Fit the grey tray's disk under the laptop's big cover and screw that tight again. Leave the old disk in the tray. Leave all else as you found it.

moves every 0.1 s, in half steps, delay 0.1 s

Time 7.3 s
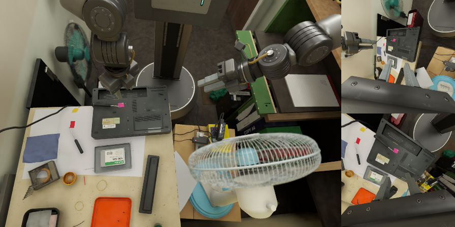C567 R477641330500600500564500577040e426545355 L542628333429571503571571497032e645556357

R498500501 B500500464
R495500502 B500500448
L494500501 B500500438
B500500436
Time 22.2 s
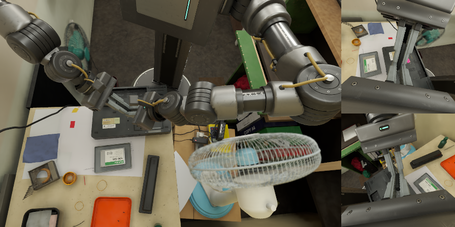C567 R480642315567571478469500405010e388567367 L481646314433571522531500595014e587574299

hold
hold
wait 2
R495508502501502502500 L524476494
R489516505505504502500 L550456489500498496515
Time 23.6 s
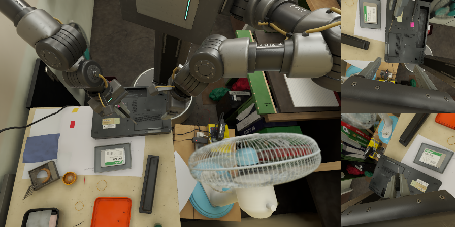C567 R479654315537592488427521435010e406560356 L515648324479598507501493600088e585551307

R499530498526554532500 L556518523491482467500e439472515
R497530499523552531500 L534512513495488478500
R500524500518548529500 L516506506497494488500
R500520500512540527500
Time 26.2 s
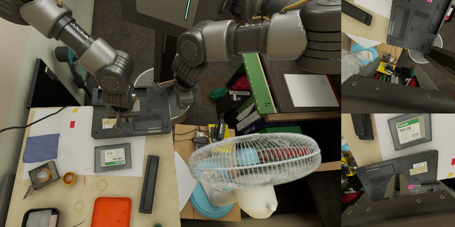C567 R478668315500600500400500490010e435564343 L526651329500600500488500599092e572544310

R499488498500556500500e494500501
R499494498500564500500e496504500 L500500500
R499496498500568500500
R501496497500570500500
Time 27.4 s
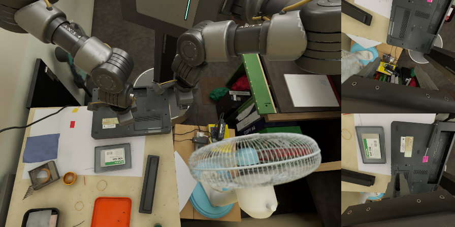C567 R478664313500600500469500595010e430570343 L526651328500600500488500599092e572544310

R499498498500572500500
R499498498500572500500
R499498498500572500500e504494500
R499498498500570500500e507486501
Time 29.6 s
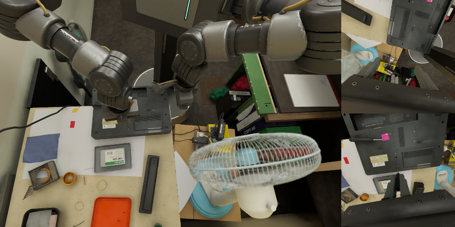C567 R477665312500600500598500521010e428575342 L526651328500600500488500599092e572544310

R500512500
R500510500
R500508500
R500508500
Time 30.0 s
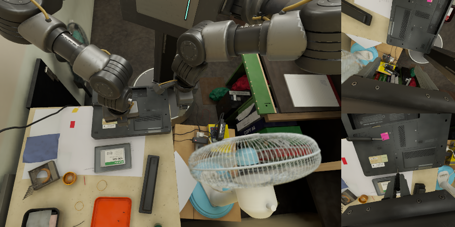C567 R477668312500600500598500521010e428577342 L526651328500600500488500599092e572544310

hold
hold
hold
R500504500500484500500
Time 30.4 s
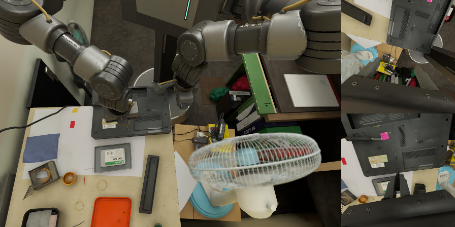C567 R477668312500600500598500521010e429577342 L526651329500600500488500599092e572544310

R500504500500468500500
R500504500500458500500e503490501
R500504500500458500500
R500504500500458500500
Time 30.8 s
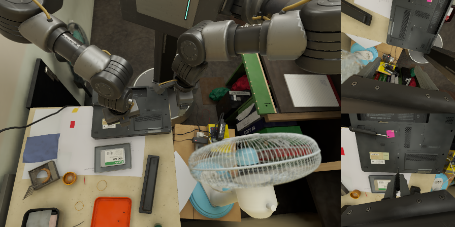C567 R477668312500600500590500544010e429575342 L526651329500600500488500599092e572544310

R500504500500460500500
R500504500500472500500
hold
hold
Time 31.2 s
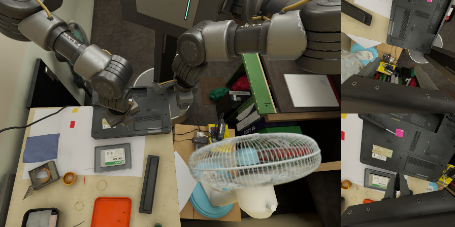C567 R477668312500600500580500560010e429575342 L526651329500600500488500599092e572544310

hold
R499504498500480500500
R499504498500462500500e503490501
R499504498500452500500
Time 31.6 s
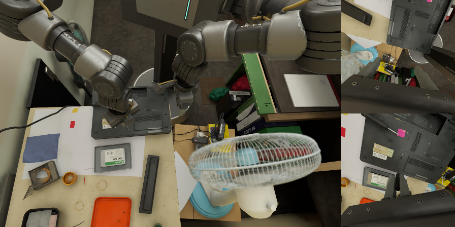C567 R477668312500600500575500567010e430574342 L526651329500600500488500599092e572544310

R500504500500450500500
R501504502500448500500
R501504502500448500500
R499504503500450500500e505486502
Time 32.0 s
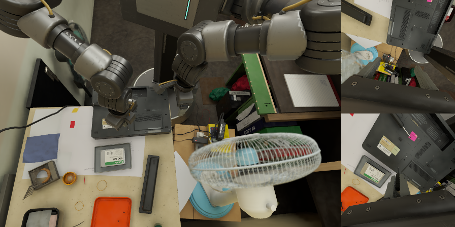C567 R477668312500600500544500590010e431572342 L526651329500600500488500599092e572544310

R497504503500450500500
R496504502500450500500
R497504499501450502500
R497504499501450502500
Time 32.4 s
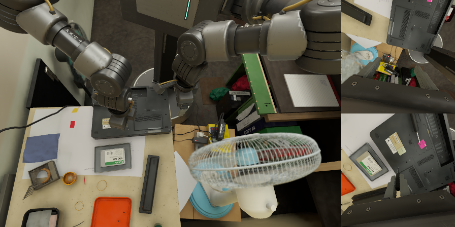C567 R477668312501600499514500599010e431569342 L526651329500600500488500599092e572544310

R500504500501454502500
R500504500501468502500
hold
hold
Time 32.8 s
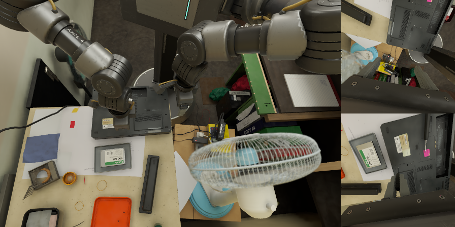C567 R477668312500600500488500599010e433568343 L526651329500600500488500599092e572544310

hold
R498508501
R498510501
R498512501
hold
R498512501500492500500
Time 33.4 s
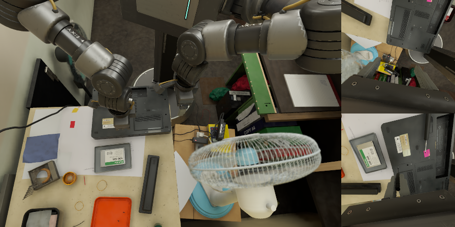C567 R477668312500600500488500599010e433568343 L526651329500600500488500599092e572544310

R498512501500484500500e506498499
R498512501500480500500
R498512501501478502500
R498512501501478502500
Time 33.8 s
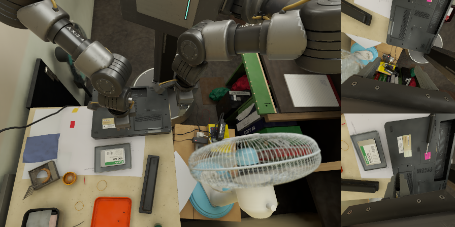C567 R477668312500600500475500597010e433566343 L526651329500600500488500599092e572544310

R497512499501478502500
R497512499500478500500
R498512501500478500500
R498512501500478500500
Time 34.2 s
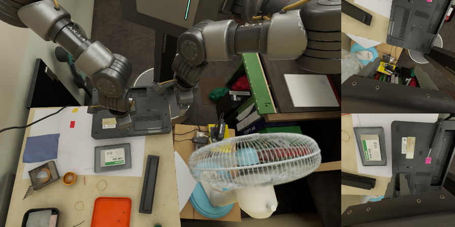C567 R477668312500600500463500593010e434566343 L526651329500600500488500599092e572544310

R498512501501478502500
R497512499501478502500
R497512499501478502500
R497512499500480500500
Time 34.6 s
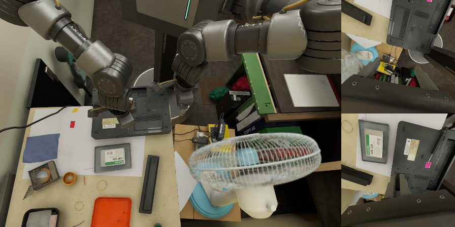C567 R477668312500600500449500586010e434565343 L526651329500600500488500599092e572544310

R497512499500480500500
R497512499500480500500
R497512499501478502500
R498512501501478502500
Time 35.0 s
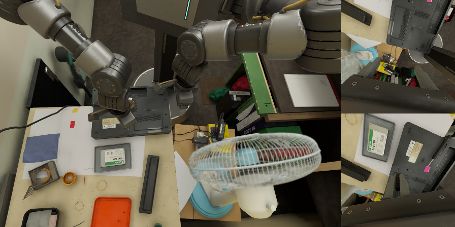C567 R477668312500600500435500576010e435564343 L526651329500600500488500599092e572544310

R498512501500480500500e511496500
R498512501500480500500e509496500
R498512501500478500500
R500512500501478502500
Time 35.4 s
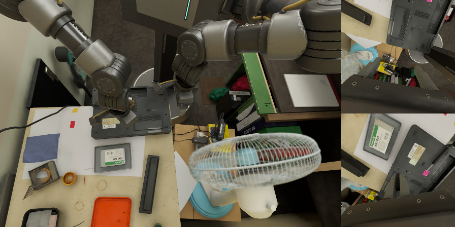C567 R477668312500600500426501567010e436563344 L526651329500600500488500599092e572544310

R499512498501480502500
R499512498501480502500
R497512499500478500500
R498512501500478500500
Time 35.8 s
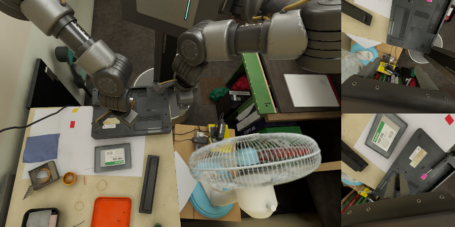C567 R477668312500600500417500556010e437562344 L526651329500600500488500599092e572544310

R498512501500478500500
R498512501500480500500e497510497
R497512499500480500500e491518495
R497512499500480500500e493518494
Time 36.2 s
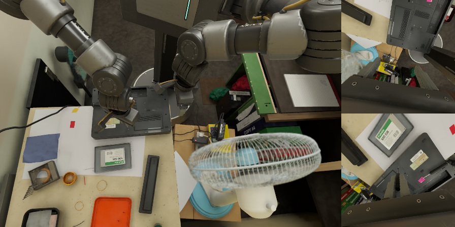C567 R477668312500600500409500541010e437562344 L526651329500600500488500599092e572544310

R497512499500478500500
R498512501500478500500
R500512500500478500500
R500512500501480502500
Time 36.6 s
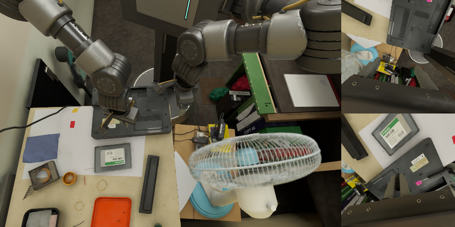C567 R477668312500600500404500526010e436562344 L526651329500600500488500599092e572544310

R499512498501480502500
R497512499500478500500
R498512501500478500500
R498512501500480500500e497510497
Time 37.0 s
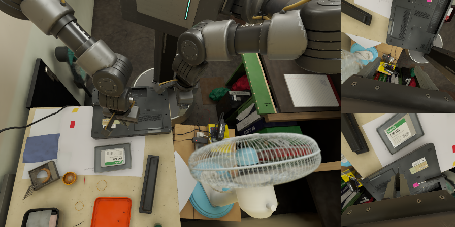C567 R477668312500600500401500513010e438561344 L526651329500600500488500599092e572544310

R500512500500480500500e494516496
R499512498500478500500e494516496
R499512498500478500500
R497512499500480500500
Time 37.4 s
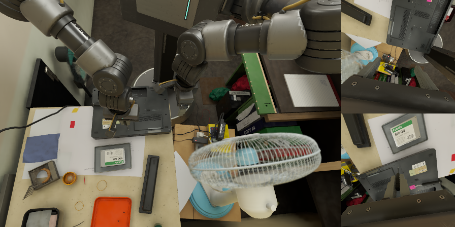C567 R477668312500600500400500498010e437562343 L526651329500600500488500599092e572544310

R497512499500480500500
R499512498500478500500
R500512500500480500500
R500512500500488500500
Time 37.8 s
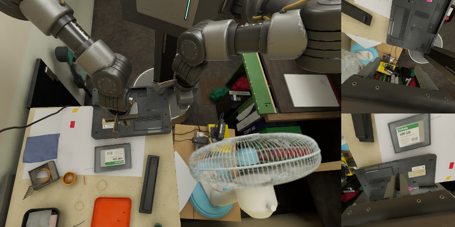C567 R477668312500600500401500484010e437562344 L526651329500600500488500599092e572544310

hold
hold
R500508500500460500500e497510497
R500506500500420500500e502502499
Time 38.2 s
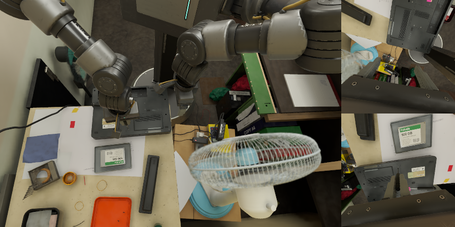C567 R477668312500600500404500472010e437562344 L526651329500600500488500599092e572544310

R500506500500398500500e500500500
R500506500500396500500e502502499
R500506500500396500500e499504498
R500506500502396499500e499504498
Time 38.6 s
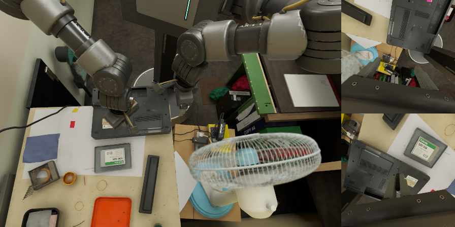C567 R477668312499600500446499416010e438561344 L526651329500600500488500599092e572544310

R500506500502394499500e495508498
R500504500500396500500
R500504500500396500500e497506499
R500504500500402500500
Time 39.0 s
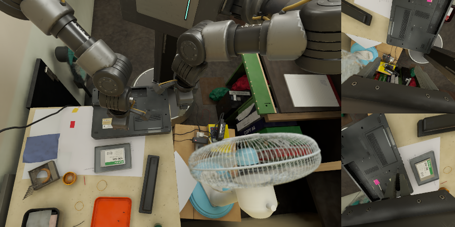C567 R477668312500600500515500401010e438561344 L526651329500600500488500599092e572544310

R500504500502436499500
R500506500500474500500e497504499
hold
hold
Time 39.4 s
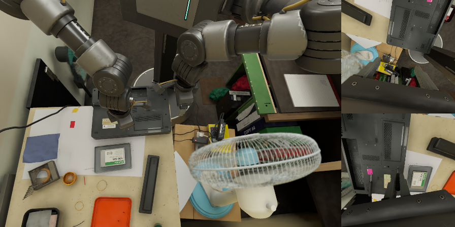C567 R477668312499600500542500409010e438561344 L526651329500600500488500599092e572544310

hold
R500498500
R500494500502508499500
R502492499500550500500
R502496499500596500500
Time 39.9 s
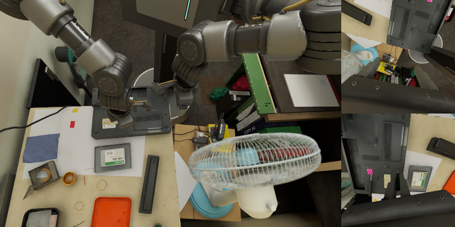C567 R477668312500600500538500408010e437562344 L526651328500600500488500599092e572544310

R500498500500622500500
R498500501500626500500
R498500501498628501500
R500500500498628501500e487526495
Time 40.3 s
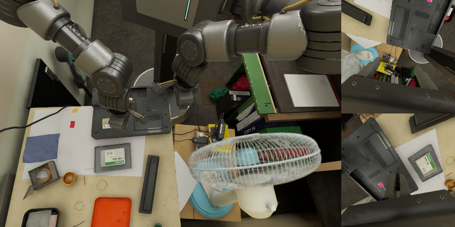C567 R477667312500600500457500410010e432568343 L526651328500600500488500599092e572544310

R500500500500630500500
R500500500500628500500
R500502500500628500500
R500500500500628500500e495518498
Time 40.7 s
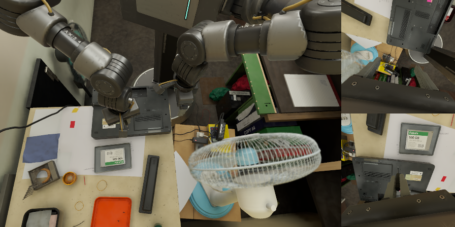C567 R477667312500600500406500467010e430572342 L526651328500600500488500599092e572544310

R498500501500630500500e500504500
R500498500500630500500
R501500502500630500500e502500499
R498502501500628500500
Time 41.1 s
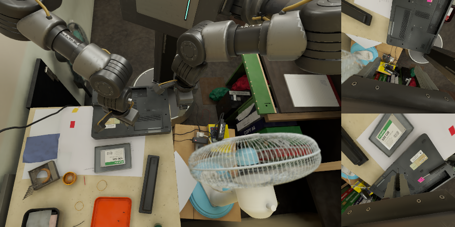C567 R477667312500600500422500562010e429575342 L526651329500600500488500599092e572544310

R500500500500628500500e504492500
R500500500500628500500
R500498500500630500500e503492501
R499500503500630500500e500502500
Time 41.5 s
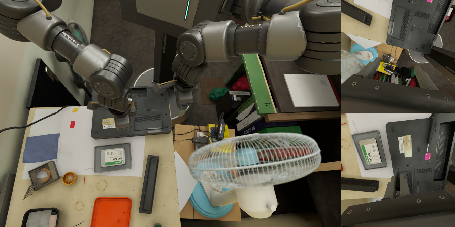C567 R477667312500600500500500600010e429575342 L526651328500600500488500599092e572544310

R501500502500628500500e504492500
R501500502500628500500
R500500500500628500500e500498500
R500506500500622500500e502504499
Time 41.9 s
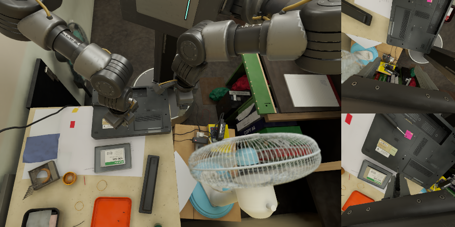C567 R477667312500600500578501562010e429575342 L526651328500600500488500599092e572544310

R500506500500578500500
R500508500
hold
hold
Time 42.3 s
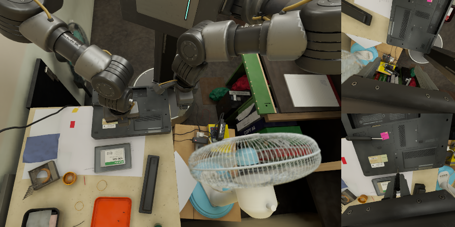C567 R477668312500600500598500521010e429576342 L526651329500600500488500599092e572544310

R500506500500500500500
hold
hold
R499506503500450500500
R499506503500400500500
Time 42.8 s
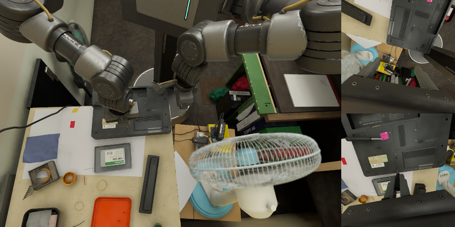C567 R477668312500600500595500531010e429575342 L526651329500600500488500599092e572544310

R498506501500372500500e510476502
R500506500502368499500
R500506500502368499500e517470503
R500506500500370500500
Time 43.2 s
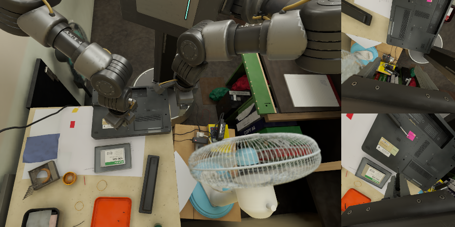C567 R477668312500600500546500589010e431571342 L526651329500600500488500599092e572544310

R500506500500370500500
R500506500498368501500e523472503
R499506498500368500500
R499506498500372500500
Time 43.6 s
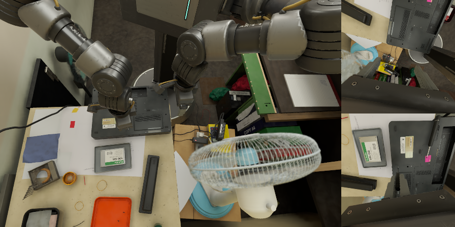C567 R477668312500600500459500591010e434565343 L526651329500600500488500599092e572544310

R500506500500372500500e512490501
R500506500498370501500
R500506500500370500500e502502499
R500506500500372500500e497506499
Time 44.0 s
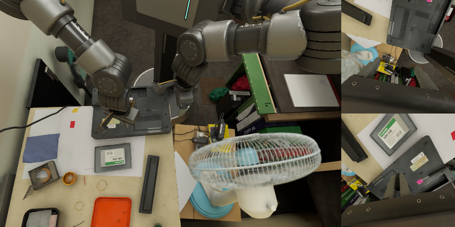C567 R477668312500600500403500525010e438561344 L526651329500600500488500599092e572544310

R500506500500372500500e499504498
R500506500500372500500e497504499
R500506500500370500500
R500506500502372499500e497504499
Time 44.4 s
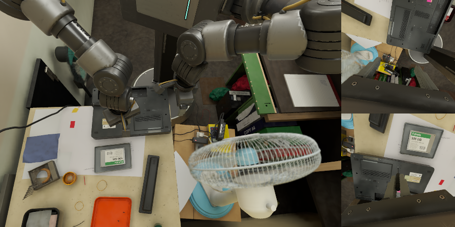C567 R477668312499600500427499432010e438561344 L526651329500600500488500599092e572544310

R500506500502370499500e497504499
R500506500502372499500e497504499
R500506500501370497500e497504499
R500506500500378500500e500502500
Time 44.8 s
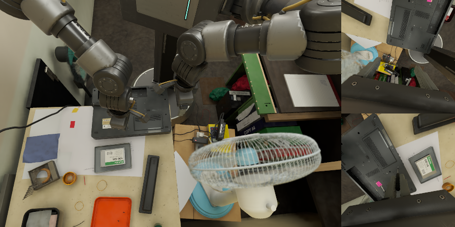C567 R477668312500600500496500400010e438561344 L526651329500600500488500599092e572544310

R501506502500420500500
R500504500500466500500
R500506500
hold
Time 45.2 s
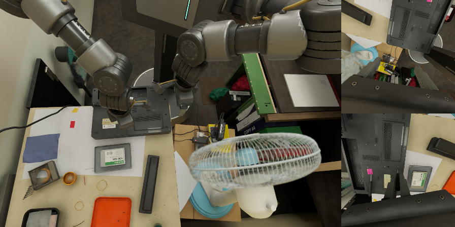C567 R477668312500600500542500409010e438560344 L526651329500600500488500599092e572544310

hold
R500498500
R500494500500508500500
R500492500500550500500
R500494500500596500500
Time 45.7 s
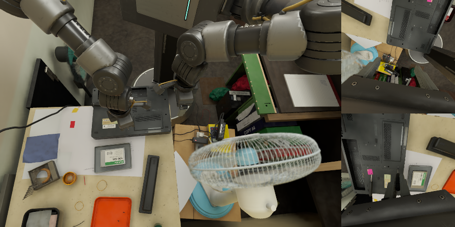C567 R477668312500600500538500408010e438560344 L526651328500600500488500599092e572544310

R500498500500624500500
R500500500500630500500
R502500499500630500500
R500500500500630500500
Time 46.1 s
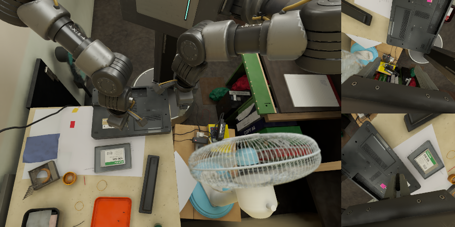C567 R477667312500600500457500410010e434565343 L526651328500600500488500599092e572544310

R501502502500628500500e485526496
R500500500498628501500
R500500500498630501500
R500500500500628500500
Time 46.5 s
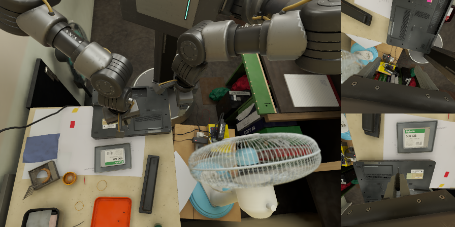C567 R477667312500600500402500478010e431571342 L526651328500600500488500599092e572544310

R500500500500628500500e495516498
R500500500500628500500e500502500
R500500500500630500500e504494500
R501500502500628500500e500500500
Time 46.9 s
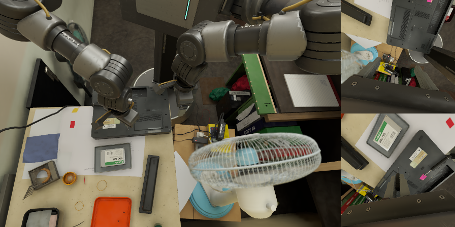C567 R477667312500600500429500570010e429574342 L526651328500600500488500599092e572544310

R500500500500630500500e500500500
R498500501500628500500e500502500
R498500501500628500500e500500500
R501498502500628500500e500500500
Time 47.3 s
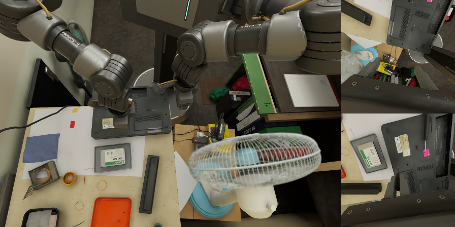C567 R477667312500600500499500600010e429574342 L526651328500600500488500599092e572544310

R501500502500630500500e502500499
R500500500500630500500e500500500
R500502500500630500500
R500504500500620500500e502504499
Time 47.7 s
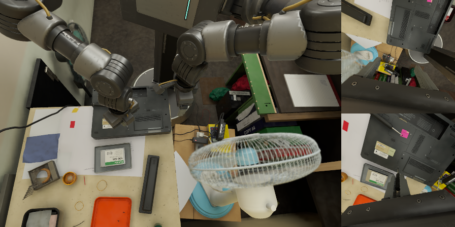C567 R477667312500600500585500553010e429575342 L526651328500600500488500599092e572544310

R500506500500578500500
R501506502500532500500
R501506502
hold
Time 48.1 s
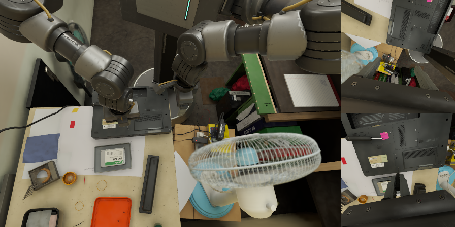C567 R477668312499600500598501521010e429575342 L526651329500600500488500599092e572544310

hold
R498504501502450499500e507484501
R498506501502400499500
R498506501500372500500
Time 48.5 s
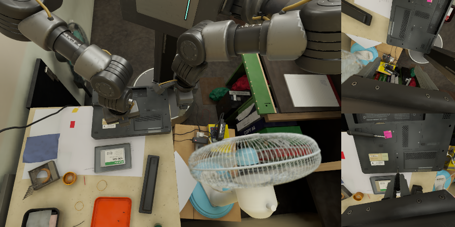C567 R477668312500600500587500550010e430573342 L526651328500600500488500599092e572544310

R499506503500370500500
R498506501501368502500e519470503
R500506500501370502500
R500506500501368502500
